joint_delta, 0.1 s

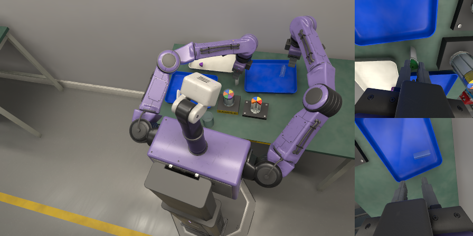R joints 129 23 42 66 -15 -99 -34, 609 -223 152, 0 0 -100, 100 -3 0, 34. L joints 113 3 67 68 -25 -112 2, 520 5 82, -9 19 -98, -99 4 10, 18. Torso joints 592. Base. Camera -252 -227 1257, 35 31 -88, 37 -91 -17

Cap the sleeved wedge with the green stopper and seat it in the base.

L496500502500490511495492 B500500500
